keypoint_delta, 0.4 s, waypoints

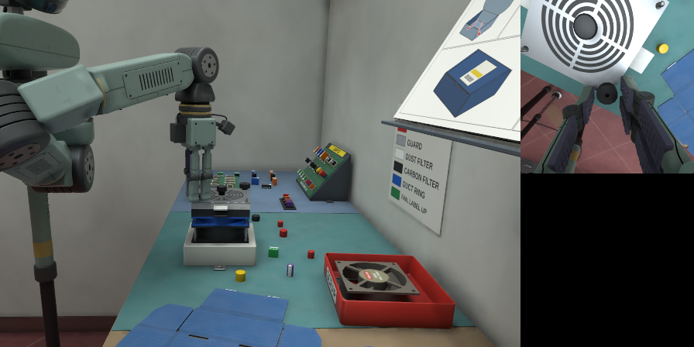R -126 208 801, 0 100 0, 54 0 -84, 32. Base. Camera 366, 1 21 98, 100 -3 0

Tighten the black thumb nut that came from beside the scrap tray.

R500500500476500460523500539 B500500500
